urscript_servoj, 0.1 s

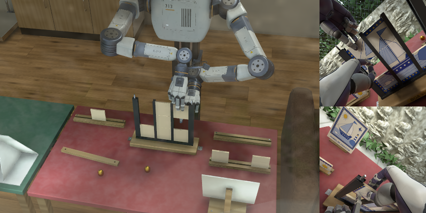R joints 84 7 -99 102 44 -90 100, 502 78 245, 3 -3 -100, 100 -2 3, 4, tips 14 36 125, 24 55 126, 6 55 126, -10 43 56, -22 42 51. L joints 58 34 -116 122 -22 -94 112, 448 92 130, 50 0 -87, -87 0 -50, 0, tips 33 -78 95, 29 -109 122, 5 -40 64, -10 -38 59, -22 -37 55. Torso joints 822. Base. Camera 1880 337 1419, -74 -19 -64, -22 97 -4
servoj([1.4675, 0.1168, -1.7256, 1.7842, 0.7700, -1.5692, 1.7416]) # right
rq_move(244) # right
set_thumb([0.014, 0.036, 0.125]) # right
set_index([0.024, 0.055, 0.126]) # right
set_middle([0.006, 0.055, 0.126]) # right
set_ring([-0.010, 0.043, 0.056]) # right
set_little([-0.022, 0.042, 0.051]) # right
servoj([1.0163, 0.5966, -2.0319, 2.1298, -0.3905, -1.6421, 1.9533]) # left
rq_move(255) # left
set_thumb([0.033, -0.078, 0.095]) # left
set_index([0.029, -0.109, 0.122]) # left
set_middle([0.005, -0.040, 0.064]) # left
set_ring([-0.010, -0.038, 0.059]) # left
set_little([-0.022, -0.037, 0.055]) # left
set_torso([0.822])
set_base([0.000, 0.000, 0.0000])

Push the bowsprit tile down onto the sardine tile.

rq_move(229) # right
set_thumb([0.014, 0.032, 0.125]) # right
set_index([0.024, 0.059, 0.126]) # right
set_middle([0.006, 0.059, 0.126]) # right
set_little([-0.021, 0.041, 0.051]) # right
set_index([0.029, -0.109, 0.121]) # left
set_ring([-0.010, -0.037, 0.060]) # left
set_base([0.000, 0.000, 0.0001])
